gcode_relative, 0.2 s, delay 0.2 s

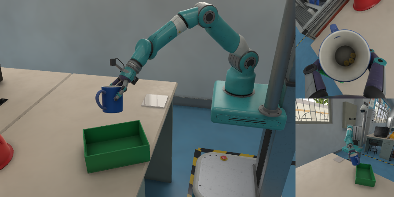R 537 390 941, 41 69 -59, 67 -67 -32, 69, tips 0 -42 122, 10 41 123, -10 42 123. Camera 169 1207 1429, 24 -84 -49, -97 -26 -3

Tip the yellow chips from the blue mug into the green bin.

G91 G1 X-19.4 Y45.3 Z0.7 A3.7 B6.6 C1.1 S54.3
